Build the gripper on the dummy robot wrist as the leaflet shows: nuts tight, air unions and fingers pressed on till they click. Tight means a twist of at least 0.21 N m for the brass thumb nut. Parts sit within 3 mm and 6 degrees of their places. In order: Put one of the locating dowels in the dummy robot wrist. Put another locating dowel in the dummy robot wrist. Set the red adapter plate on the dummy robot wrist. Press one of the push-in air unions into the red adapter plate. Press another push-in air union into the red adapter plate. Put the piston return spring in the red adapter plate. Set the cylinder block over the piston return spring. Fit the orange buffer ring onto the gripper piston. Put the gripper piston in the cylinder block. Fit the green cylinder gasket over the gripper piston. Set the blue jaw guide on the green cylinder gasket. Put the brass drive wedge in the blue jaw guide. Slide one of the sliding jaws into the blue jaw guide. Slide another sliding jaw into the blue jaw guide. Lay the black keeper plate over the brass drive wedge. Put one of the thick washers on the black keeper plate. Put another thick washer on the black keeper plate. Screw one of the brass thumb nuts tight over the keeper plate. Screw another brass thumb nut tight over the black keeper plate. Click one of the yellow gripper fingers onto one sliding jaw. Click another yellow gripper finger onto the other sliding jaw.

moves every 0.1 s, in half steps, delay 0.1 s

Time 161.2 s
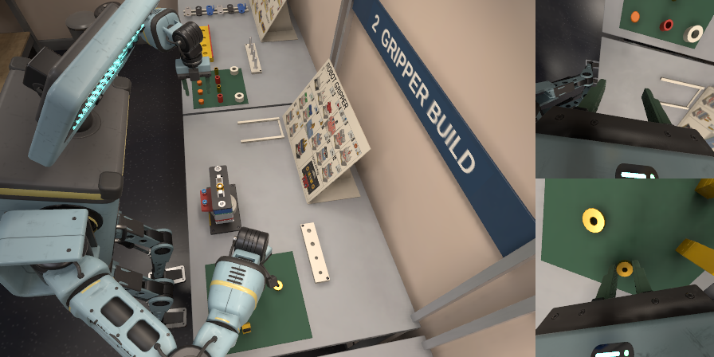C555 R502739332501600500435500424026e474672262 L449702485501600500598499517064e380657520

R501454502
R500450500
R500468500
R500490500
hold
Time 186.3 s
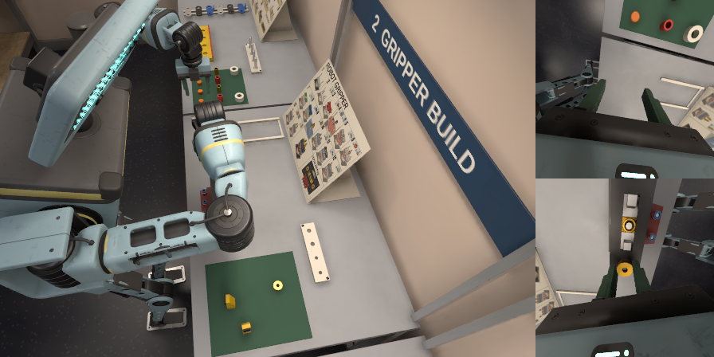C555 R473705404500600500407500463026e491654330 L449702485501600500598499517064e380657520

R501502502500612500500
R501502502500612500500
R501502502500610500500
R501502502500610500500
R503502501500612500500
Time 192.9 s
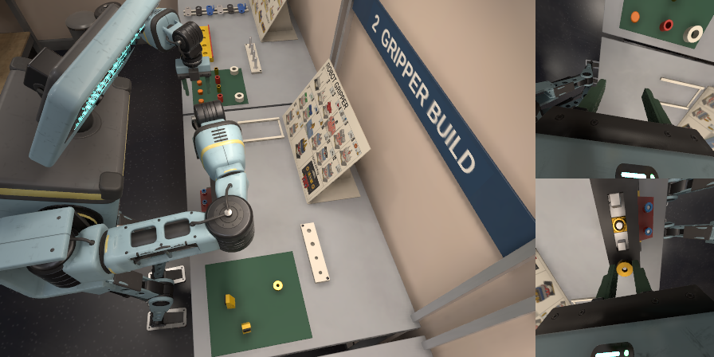C555 R473705405500600500401500483027e491655330 L449702485501600500598499517064e380658520

R502500499500612500500
R502500499500612500500
R502500499500612500500
R502500499500612500500
R502500499500612500500
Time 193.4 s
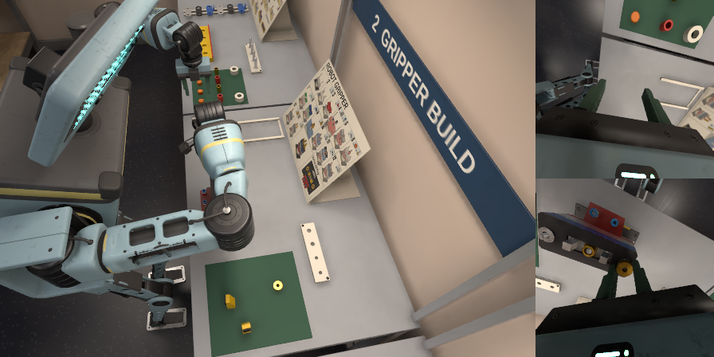C555 R473705405500600500435500576027e491653330 L449702485501600500598499517064e380657520

R502500499500612500500
R502500499500612500500
R502500499499612498500e498484501
R502500499499606498500
R500500500500568500500
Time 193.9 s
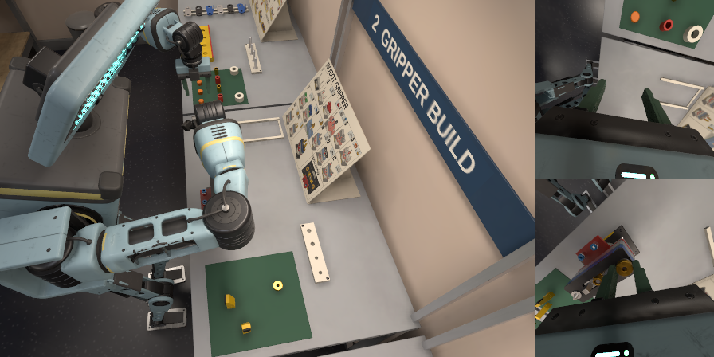C555 R474705404501600500532500595027e491651329 L449702485501600500599499517064e380657520

R498500501500526500500
hold
hold
R500500500501518502500
R500500500501534502500
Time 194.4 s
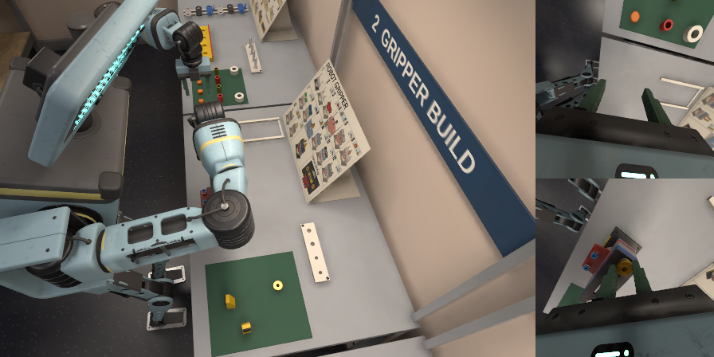C555 R473705404501600500551500586026e491650330 L449702485501600500599499517064e380657520

R500500500500538500500
R500500500500538500500
R500500500500540500500
R500500500500538500500
R500500500500524500500
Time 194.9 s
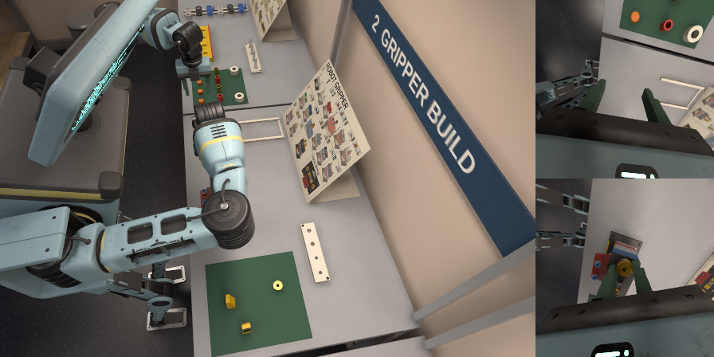C555 R473705404500600501577500564027e491649329 L449702485501600500598499517064e380657520

hold
hold
R500500500500502500515
R500500500500502500506
hold
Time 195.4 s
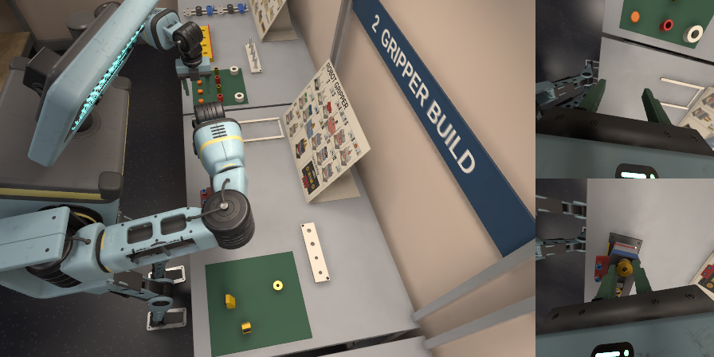C555 R473705404500600501581500559034e491649329 L449702485501600500598499517064e380657520

hold
hold
hold
R502482499500498500500
R507464491500492500509
R520464467500468500500
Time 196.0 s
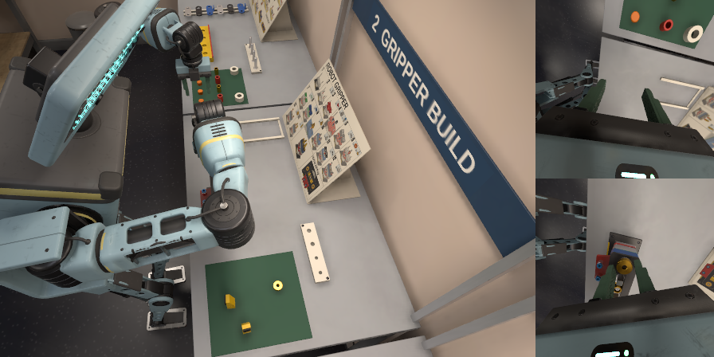C555 R474702404500600501580499560033e490649329 L449702485501600500598499517064e380657520

R534478440500442500500
R545490423500428500500
R547498419498424501500
R547502419498424501500
R547502421500422500500
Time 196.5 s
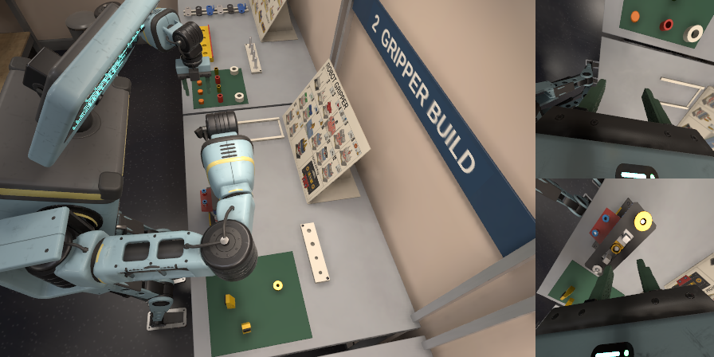C555 R484698386500600500534500594042e492648312 L449702485501600500599499517064e380657520

R546502420500422500500
R547504419498422501500
R547504419498422501500
R548508420500422500500
R547520421500422500500
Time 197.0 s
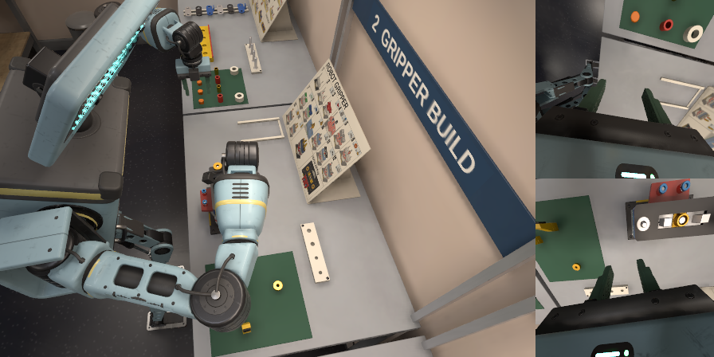C555 R497699364500600500463500593042e490652290 L449702485501600500598499517064e380657520

R546536420500422500500e476520435
R547556419500422500500e473526435
R547572419500422500500e472534440
R546580420500422500500e470536446
R546580420500422500500e470532453
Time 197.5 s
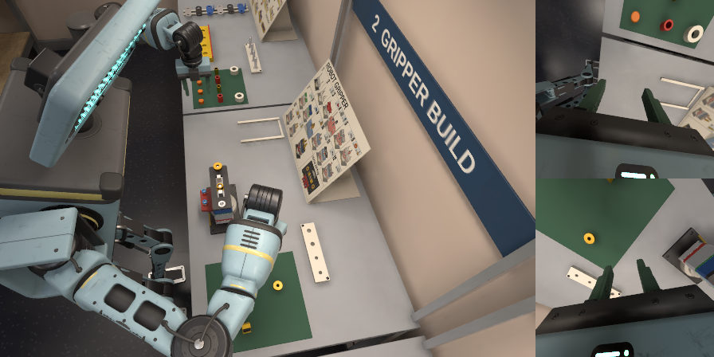C555 R510713343500600500411500545042e483660272 L449702485501600500598499517064e380658520

R543580424500426500500e472528461
R538572431500432500500
R528558449500448500500
R518542468500468500500
R510522485500484500500
